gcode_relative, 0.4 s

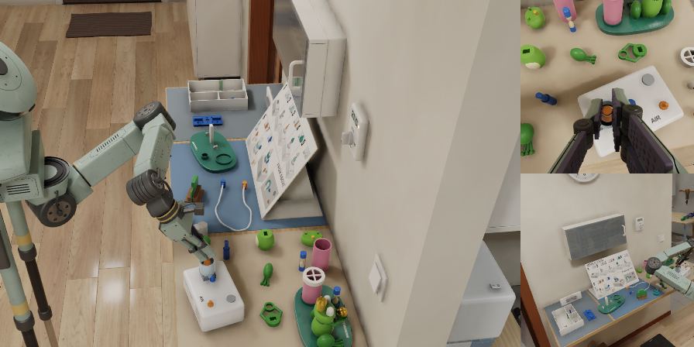R 611 -283 159, 55 -15 -82, -28 -96 -1, 11. Base. Camera 423 -1437 1333, 21 76 -62, 97 -24 4

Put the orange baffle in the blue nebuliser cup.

G91 G1 X0.0 Y-0.1 Z-8.5 A0.0 B0.0 C0.0 S8.1
